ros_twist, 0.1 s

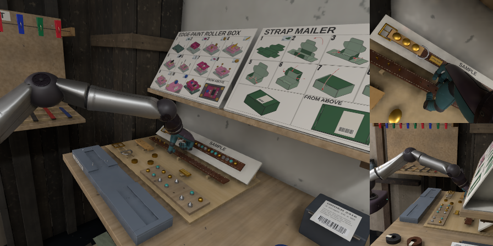R 767 -39 28, 1 17 -99, 100 -6 0, 21, tips 16 21 106, 17 72 107, 6 43 74, -10 40 66, -21 39 60. Base. Camera 207 -605 402, 69 66 -30, 71 -70 8

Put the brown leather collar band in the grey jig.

twist: {linear: {x: 0.000, y: 0.003, z: -0.039}, angular: {x: 0.00, y: 0.00, z: 0.00}}
gripper: {position: 0.022}
thumb: {thumb_x: 0.000, thumb_y: 0.000, thumb_z: 0.000}
index: {index_x: 0.000, index_y: 0.000, index_z: 0.000}
middle: {middle_x: 0.000, middle_y: 0.000, middle_z: 0.000}
ring: {ring_x: 0.000, ring_y: 0.000, ring_z: 0.000}
little: {little_x: 0.000, little_y: 0.000, little_z: 0.000}
cmd_vel: {linear: {x: 0.000, y: 0.000}, angular: {z: 0.00}}
